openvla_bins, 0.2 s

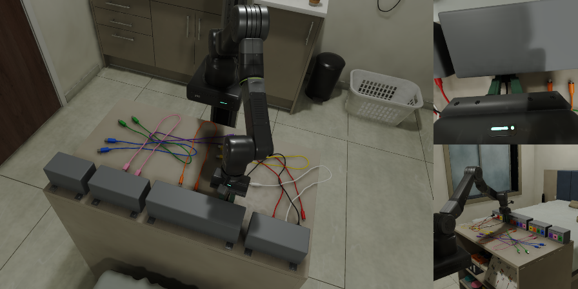R 29 187 980, -12 78 62, -95 -27 15, 19. Base. Camera 1739, 7 -67 -74

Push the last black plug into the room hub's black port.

128 128 128 128 128 128 1 128 128 128
